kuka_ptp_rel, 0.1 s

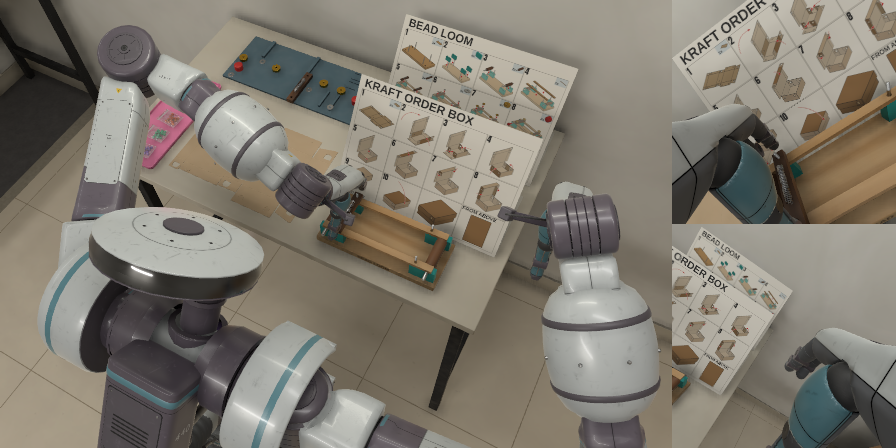R joints 120 90 -41 120 -87 94 -150, 545 -478 1127, 0 1 -100, 100 0 0, 119, tips 21 -14 152, 30 130 154, 6 130 155. L joints 146 27 -101 134 63 -88 108, 580 -55 887, 4 -1 -100, -100 1 -4, 86, tips 21 14 152, 21 -130 153, 8 -55 90. Torso joints 252. Base. Camera -93 -442 2068, 45 28 -85, 47 -88 -5

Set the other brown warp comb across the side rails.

L: GRIP(86.1)
